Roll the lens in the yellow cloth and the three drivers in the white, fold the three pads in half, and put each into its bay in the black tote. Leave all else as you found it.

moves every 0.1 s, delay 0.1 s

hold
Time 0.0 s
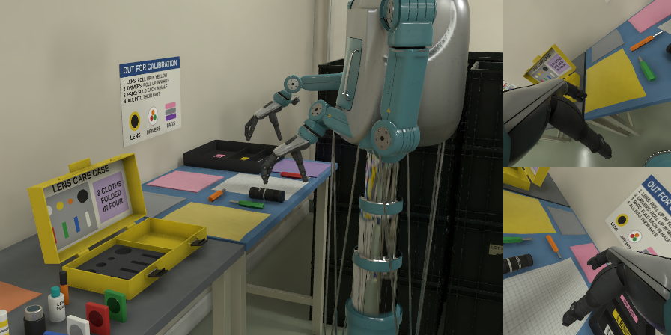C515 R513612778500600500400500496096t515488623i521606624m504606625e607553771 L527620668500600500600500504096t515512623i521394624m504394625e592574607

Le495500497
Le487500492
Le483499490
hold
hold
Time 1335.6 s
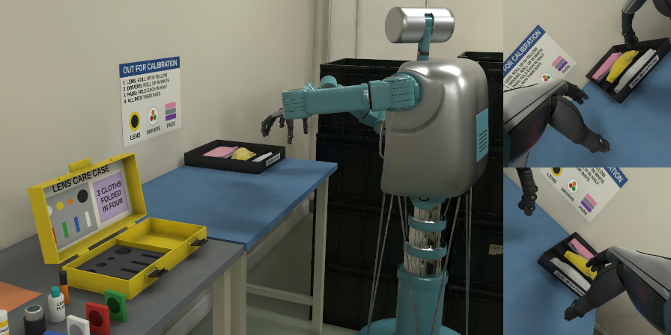C515 R544614837485599507409483539090t515494625i521599626m504599626e637607833 L526614792486598510583517446089t515505624i521401625m504401625e537569702

hold
hold
hold
hold
hold
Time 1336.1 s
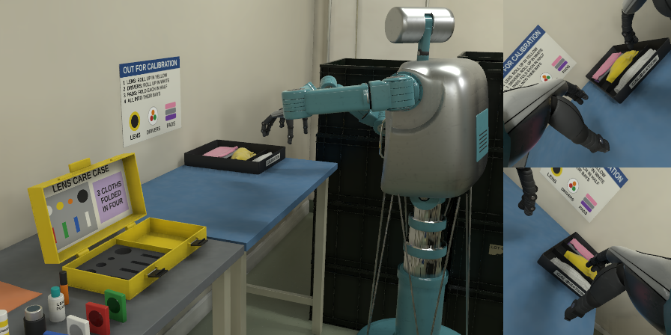C515 R544614837485599507409483539090t515494625i521599626m504599626e637607833 L526614792486598510583517446089t515505624i521401625m504401625e537569702

done
